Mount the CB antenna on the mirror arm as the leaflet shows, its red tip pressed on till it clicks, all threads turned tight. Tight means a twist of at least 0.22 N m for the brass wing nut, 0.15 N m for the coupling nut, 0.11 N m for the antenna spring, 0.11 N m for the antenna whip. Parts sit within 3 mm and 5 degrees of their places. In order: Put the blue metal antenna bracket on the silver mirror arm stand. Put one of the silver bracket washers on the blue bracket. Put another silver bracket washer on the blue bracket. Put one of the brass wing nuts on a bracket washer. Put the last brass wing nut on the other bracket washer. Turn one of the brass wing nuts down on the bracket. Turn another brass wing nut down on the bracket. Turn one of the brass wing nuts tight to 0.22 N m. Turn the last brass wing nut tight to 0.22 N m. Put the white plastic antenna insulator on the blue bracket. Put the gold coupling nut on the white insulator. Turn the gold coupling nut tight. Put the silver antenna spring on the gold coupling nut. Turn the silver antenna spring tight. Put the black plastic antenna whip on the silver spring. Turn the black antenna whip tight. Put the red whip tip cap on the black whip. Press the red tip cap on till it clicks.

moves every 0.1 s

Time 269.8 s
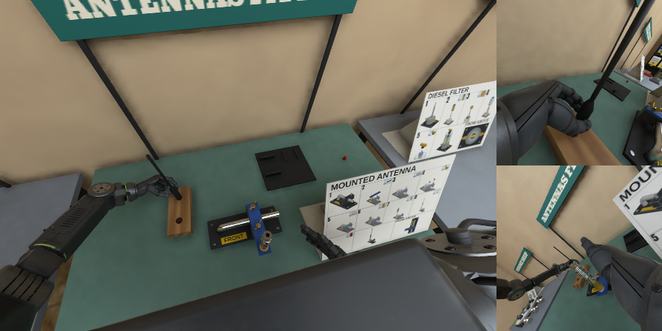C555 R536622265402500481481500598024t546587562i522618584m504629585r485622582l467603571e622567269 L434653329584550482478501402021t513478605i520445605m505445605r492466555l482467550e396601248 E486555

Lt500495500i500505500m500503500
Lt500500499i500505500m500499500
Lt500494498i500502499m500503499
Lt501485496i499506498m499507497r500500498l500500498
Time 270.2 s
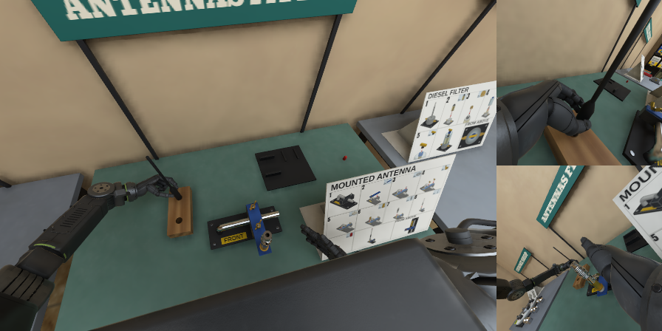C555 R536622265402500481481500598024t546587562i522618584m504629585r485622582l467603571e622567269 L434653329584550482478501402019t512479604i520448606m505446606r492466555l482467550e396601248 E486555

Lt502476492i498509496m499511495l501500498
Lt503477492i498510496r500500497
Li498511496m500511495l501499498
Lr500500498
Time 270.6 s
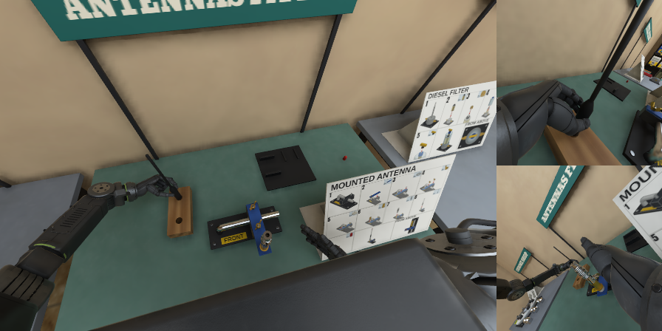C555 R536622265402500481481500598024t546587562i522619584m504629585r485622582l467603571e622567269 L434653329584550482478501402016t513476604i519448605m505447605r492466552l483467547e396601248 E486555

Lr500500498l500500498
Lr500500498l500500498
hold
Ri500500499 Lr500500498l500500498
L500492499
L500477499
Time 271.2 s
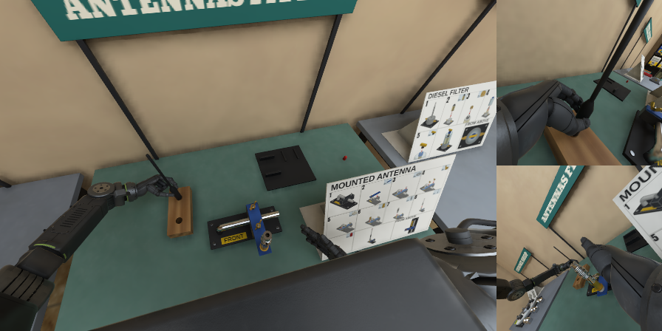C555 R536622265402500481481500598023t546587562i522617585m504629585r485622582l467603571e622567269 L434653329584550481478501402016t513476604i519447605m506447605r492467549l482467544e396601248 E486555

Ri501503496 L505461496t502478492r499499498l500499499e479483488
L514450490500502500500e474477484
L526447483500504500500e475476484
L537450477500506499500e480479485
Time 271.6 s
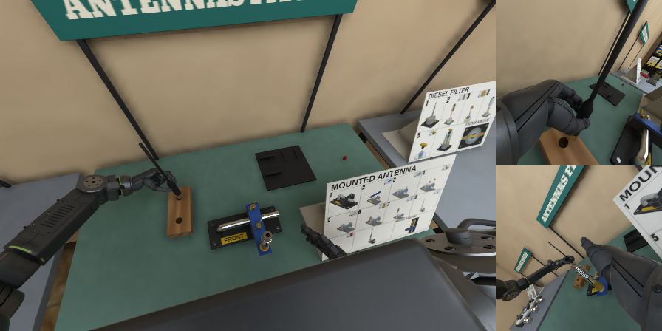C555 R536622265402500481481500598024t546587562i522618585m504629585r485622582l467603571e623566269 L438639327584551480477501403016t513476604i519447605m506447605r491466548l482466543e388595243 E486555

L545454473500508499500e484482488
L550458470500509499500e488484493
L552461469500510499500e491486497
L554463468500510499500
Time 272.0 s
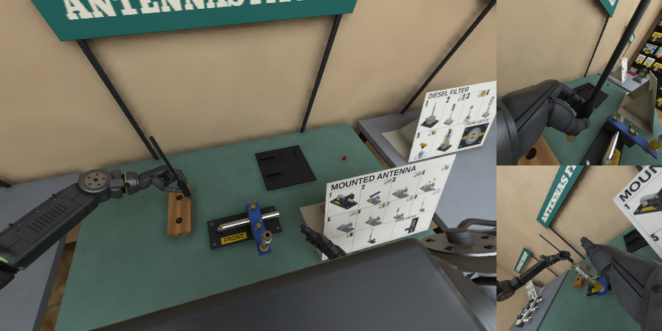C555 R536622265402500481481500598024t546587562i522618585m504629585r485622582l467603571e622567269 L453625318582551473468501405016t513476604i519447605m506447605r491466548l482466543e383589240 E486555

L554464468500510499500
L554464468500510499500
L555465468500510499500
L555466468500511499500
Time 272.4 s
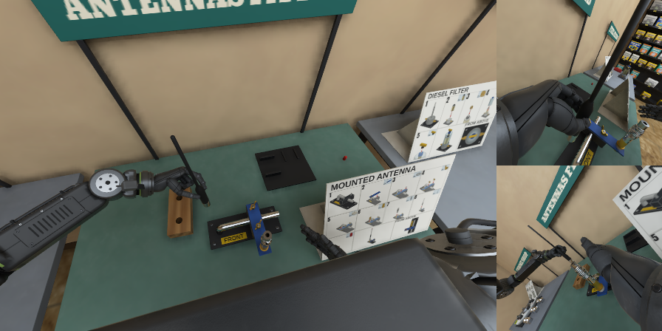C555 R536622265402500481481500598024t546587562i522618584m504629585r485622582l467603571e622567269 L470614307578551464458501409016t513476604i519447605m506447605r491466548l482466543e382586242 E486555

L556467468500510499500
L556467468500510500500
L556468467500510500500e512497534
L556469467500510500500
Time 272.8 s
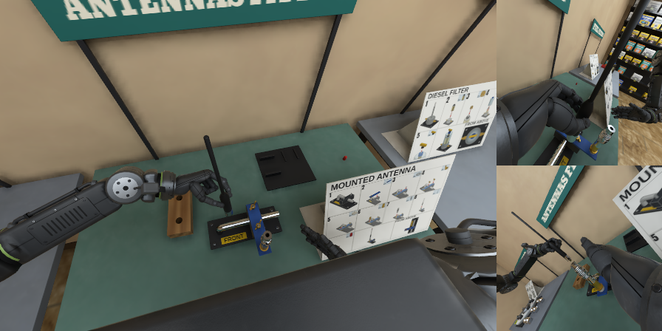C555 R536622265402500481481500598024t546587562i522618584m504629585r485622582l467603571e622567269 L488603297574551455448500415016t513476604i519447605m506447605r491466548l482466543e385585250 E486555

L556473466500509500500
L557476466500508500500
L549487470500506499500
L536501478500505499500
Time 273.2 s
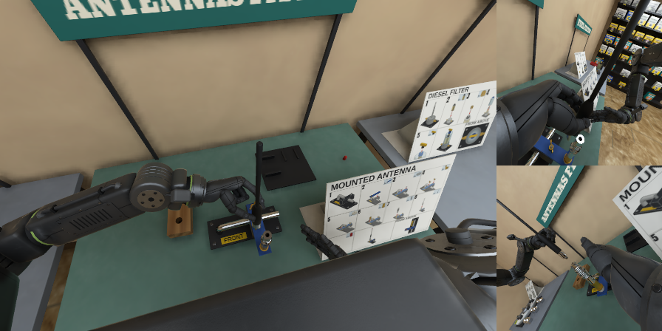C555 R536622265402500482482500598024t546587562i522618584m504629585r485622582l467603571e622566269 L506596286569550448440500420016t513476604i519447605m506447605r491466548l482466543e393587263 E486555

L521510486
hold
L503505496
hold
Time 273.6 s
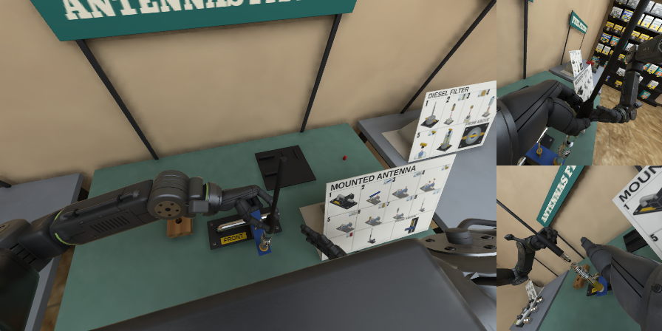C555 R536622265402500481481500598024t546587562i522619584m504629585r485622582l467603571e622566269 L512598283568550447438500421016t513476604i519447605m506447605r491466548l482466543e397590265 E486555

hold
hold
Ri500500499 L499502499500500502500
L499503499499500504500
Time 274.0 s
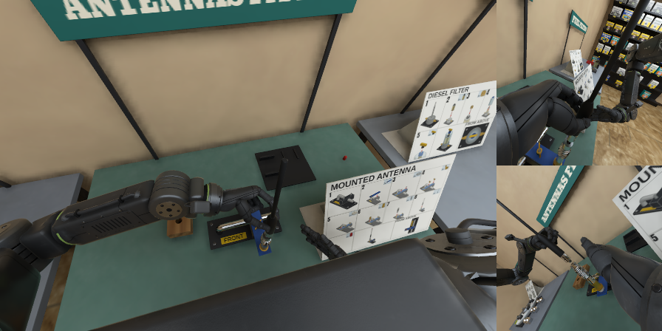C555 R536622265402500481481500598024t546587562i522618585m504629585r485622582l467603571e622566269 L512599283568551447438500421016t513476604i519447605m506447605r491466548l482466543e397590265 E486555

L499504499
Ri500503496 L499503499
L499503499
L499504499
